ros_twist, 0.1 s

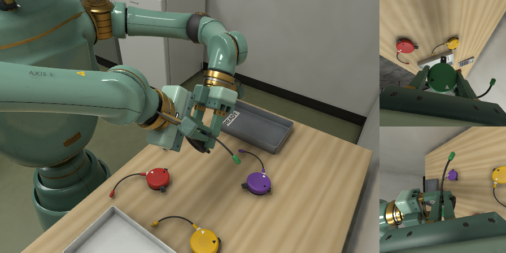R 590 71 250, 31 65 -69, 21 -76 -61, 7. L 570 97 201, 13 -65 -75, 84 -32 43, 64. Camera 817 -285 638, -44 61 -66, 81 59 0

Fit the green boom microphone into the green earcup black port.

right_twist: {linear: {x: 0.025, y: -0.021, z: 0.016}, angular: {x: 0.00, y: 0.00, z: 0.00}}
right_gripper: {position: 0.000}
left_twist: {linear: {x: 0.000, y: 0.000, z: 0.000}, angular: {x: 0.00, y: 0.00, z: 0.00}}
left_gripper: {position: 0.054}
